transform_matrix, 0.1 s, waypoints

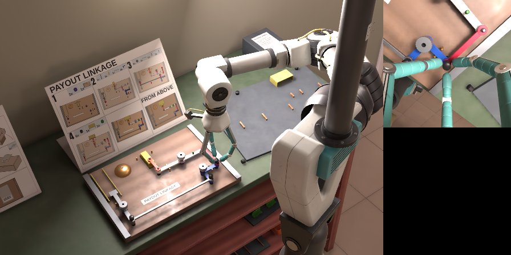R 410 -152 68, 1 0 -100, -4 -100 0, 19, tips 0 -16 199, 14 8 199, -14 8 200. Base. Camera -371 800 1395, 49 -53 -70, -76 -65 -4
matrix: 0.999 -0.043 0.008 0.410 -0.043 -0.999 0.000 -0.152 0.008 0.000 -1.000 0.068; gripper: 0.019; thumb: 0.000 -0.016 0.199; index: 0.014 0.008 0.199; middle: -0.014 0.008 0.200
base: 0.000 0.000 0.000

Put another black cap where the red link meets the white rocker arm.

matrix: 0.999 -0.044 0.006 0.424 -0.044 -0.999 -0.001 -0.179 0.006 0.001 -1.000 0.097; gripper: 0.020; thumb: 0.000 -0.016 0.200
base: 0.000 -0.001 0.000
